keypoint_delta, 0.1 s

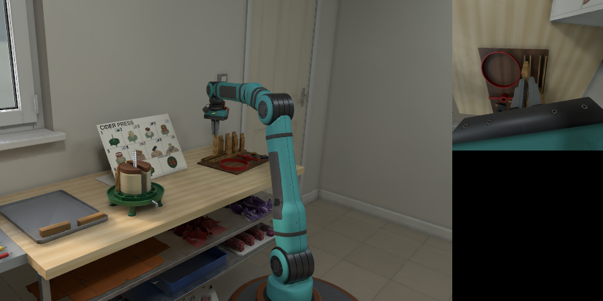R -38 492 2007, 1 100 0, -93 0 37, 6. Base. Camera 671, 1 28 96, 100 -4 0

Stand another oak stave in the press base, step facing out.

R459490440505500506493500494 B500500500
